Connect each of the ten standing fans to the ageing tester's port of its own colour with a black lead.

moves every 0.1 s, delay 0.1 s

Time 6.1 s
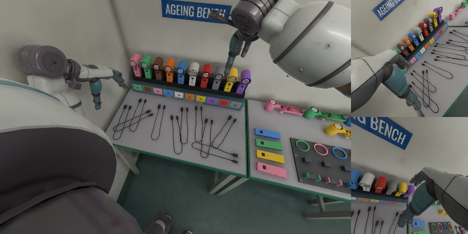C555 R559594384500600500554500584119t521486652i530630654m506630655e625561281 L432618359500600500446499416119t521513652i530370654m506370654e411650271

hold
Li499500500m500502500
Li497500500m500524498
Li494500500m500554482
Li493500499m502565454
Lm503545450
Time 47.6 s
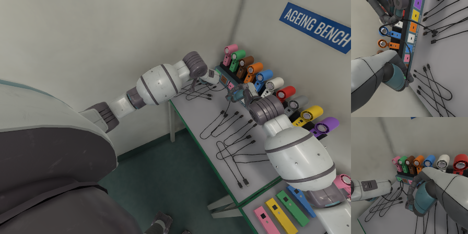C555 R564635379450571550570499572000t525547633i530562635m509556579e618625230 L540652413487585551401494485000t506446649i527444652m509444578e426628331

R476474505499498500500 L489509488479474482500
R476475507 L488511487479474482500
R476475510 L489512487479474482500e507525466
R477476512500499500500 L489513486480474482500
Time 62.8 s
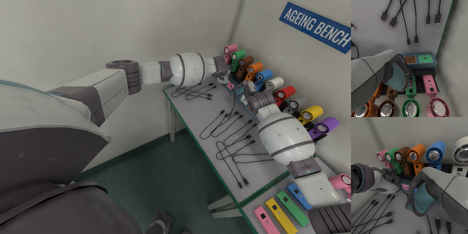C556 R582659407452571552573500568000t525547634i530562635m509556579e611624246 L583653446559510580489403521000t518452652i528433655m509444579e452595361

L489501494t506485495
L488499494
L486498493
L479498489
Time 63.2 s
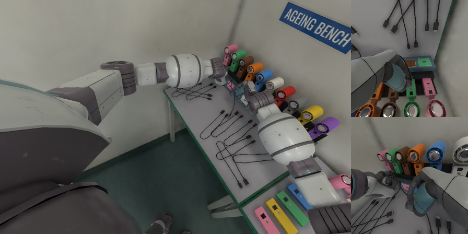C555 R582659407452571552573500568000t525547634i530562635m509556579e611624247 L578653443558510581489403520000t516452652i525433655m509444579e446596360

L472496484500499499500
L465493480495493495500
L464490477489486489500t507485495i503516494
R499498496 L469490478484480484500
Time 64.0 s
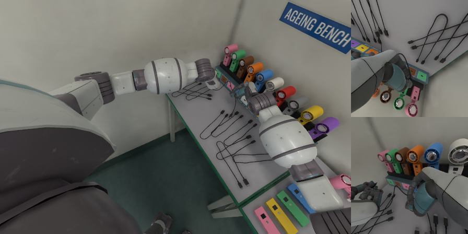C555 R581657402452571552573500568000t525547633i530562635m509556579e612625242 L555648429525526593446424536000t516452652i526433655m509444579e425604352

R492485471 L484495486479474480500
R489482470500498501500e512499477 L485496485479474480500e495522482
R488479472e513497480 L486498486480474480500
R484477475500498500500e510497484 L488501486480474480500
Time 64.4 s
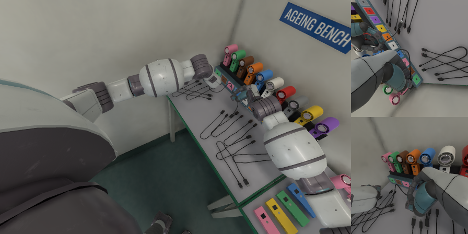C555 R578650390451570551572500569000t525547633i530562635m509556579e617626233 L548647423502550587416454528000t516452652i526433655m509444579e423612345

R482477478499498500500 L488503486480474480500
R479474483 L487504486480474480500
R477472487500498500500 L487506486480474480500
R475472492500498500500 L487508486480474481500
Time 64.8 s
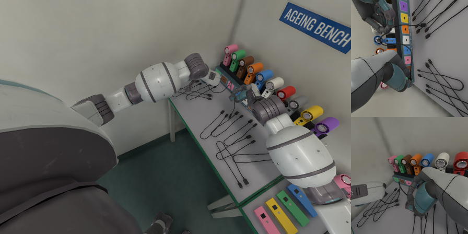C555 R570640382450571550571500571000t525547634i530562635m509556579e618626230 L542650416491574567401485503000t516452652i526433655m509444579e421621336

R475471497500498500500e500496512 L488508486480474481500
R474472501e498495518 L488510485480474481500
R474473504500498500500 L488511486480474480500
R473474508 L487512486480474480500
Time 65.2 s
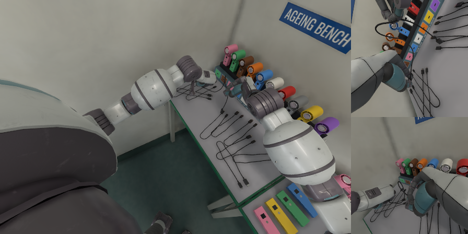C555 R559628382449571549569500572000t525547634i530562635m509556579e617624235 L537655409494592540406508467000t516452652i526433655m509444579e421632324

R473474510 L487513485480474480500
R473475512499499500500 L487514485480474481500
R474476514499498500500e491492529 L488515485480475481500e509527455
R475476516e490490530 L489515485482477482500
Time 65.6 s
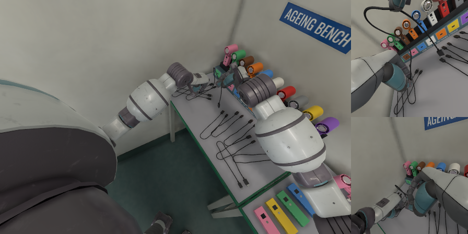C555 R548618386448571548568500574000t525547633i530562635m509556579e612623247 L532660402512598513429518432000t516452652i526433655m509444579e423642308

R477478516e489491528 L490515486484479484500
R480481514e489494524 L491512489487482488500
R484485511500499500500e491495519 L493509492490487491500
R491492507e495497511 L496505495494493495500
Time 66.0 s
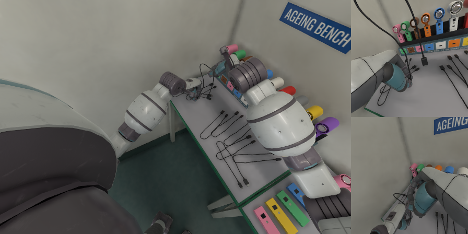C555 R540610392447571547567500574000t525547634i530562635m509556579e608620257 L529665396530595499452514414000t516452652i526433655m509444579e427649294

R497497503 L499502498498497498500
hold
L501500500
hold
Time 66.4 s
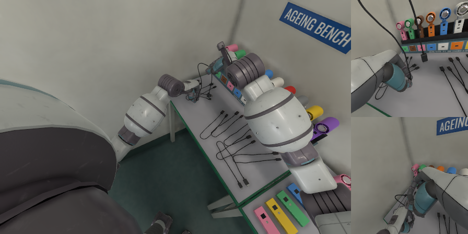C555 R539609393447571547567500575000t525547634i530562635m509556579e607619258 L529666396532595498454513412000t516452652i526433655m509444579e427650292

hold
Lt506487496i502514495
Lt503495499i501506498
Lt500501500i499500500
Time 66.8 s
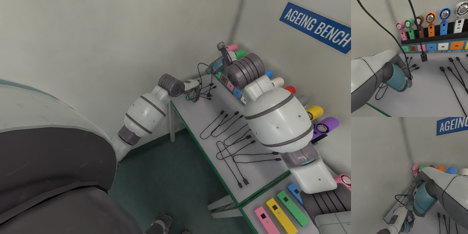C555 R539609393447571547567500575000t525547634i530562635m509556579e607619258 L529666396531595498454513412000t516452652i526432655m509444579e428650292

Li499499500
Li500499500
Lt501500500
Lt501502500i500498500
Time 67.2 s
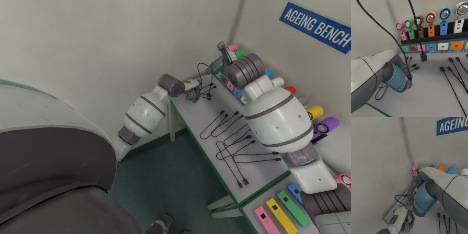C555 R539609393447571547567500575000t525547634i530562635m509556579e607619258 L529666396531595498454513412000t515454652i525430655m509444579e428650292

Lt502506500i499493499m500501503
Lt504511500i498489499m500502508
Lt504508501m500502509
Lt503504501m500502505
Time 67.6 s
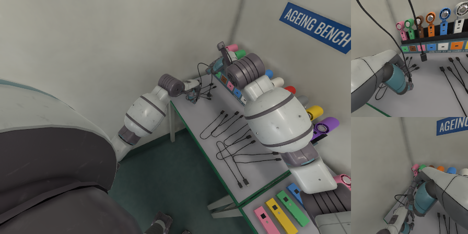C555 R539609393447571547567500575000t525547634i530562635m509556579e607619258 L529666396531595498454513412010t519463653i524421654m509446586e428650292

Li499499500m500501504
Lt501500500m500500503
L498498501t501500500m500500503
L496495501m500499502
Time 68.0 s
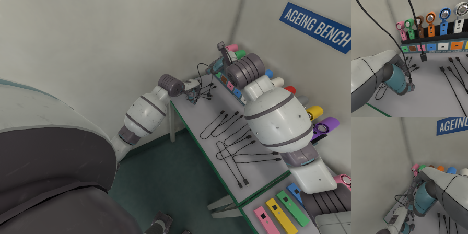C555 R539609393447571547567500575000t525547634i530562635m509556579e607619258 L529665396531595498454513412011t521464653i523419654m509447591e427650292

L493491503m500499502
L490488503
L489488504
L491489503
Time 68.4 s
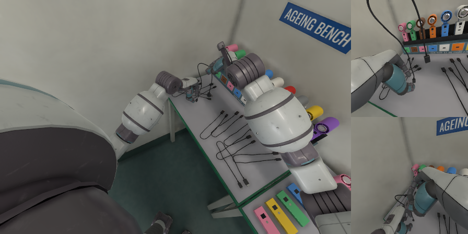C555 R539609393447571547567500575000t525547634i530562635m509556579e607619258 L525661397531595498454513412011t521464653i523419654m509446592e425649294

L494492502
L496494502
hold
L499499501
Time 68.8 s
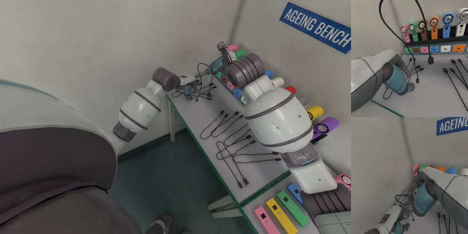C555 R539609393447571547567500575000t525547634i530562635m509556579e607619258 L524659398531595498454513412011t521464653i523419654m509446592e424648295

hold
hold
L504501500501499501500
L508503499501498502500
L514510496501499502500
